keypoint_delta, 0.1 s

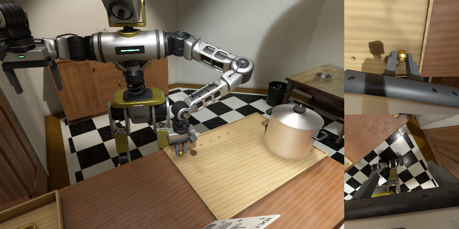R -423 270 575, 0 100 0, -99 0 -14, 110. L 27 609 635, 0 100 0, -96 0 -27, 21. Base. Camera 638, -1 55 84, 100 2 0

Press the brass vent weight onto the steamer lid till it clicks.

L500496500520500506480500494 B500500500
